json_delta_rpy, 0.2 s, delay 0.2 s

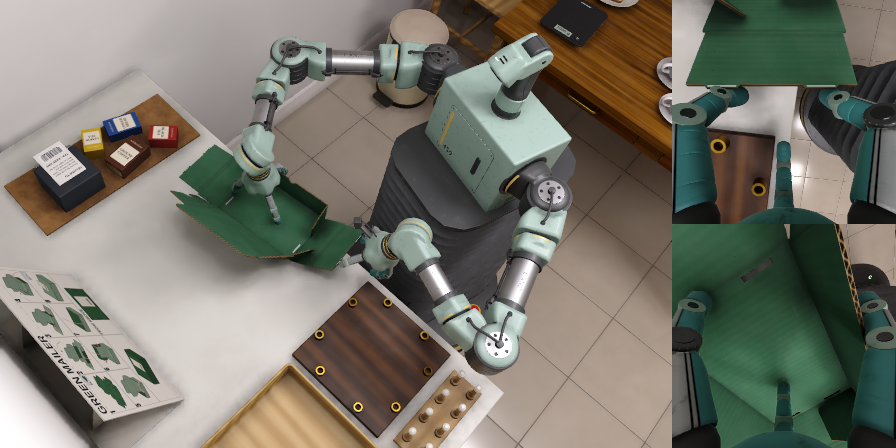R 506 -230 24, -20 -9 -98, -80 59 11, 142, tips 0 -83 146, 71 41 147, -71 41 147. L 395 62 65, 16 -38 -91, -61 -76 21, 80, tips 0 48 147, 41 -24 146, -41 -24 147. Base. Camera 953 569 1489, -33 -38 -86, -86 50 11

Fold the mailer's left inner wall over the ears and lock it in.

{"right": {"grip": 0.94}, "left": {"position": {"x": 11.0, "y": -20.6, "z": 20.1}, "rotation": {"roll": -1.3, "pitch": -0.3, "yaw": 0.0}}}
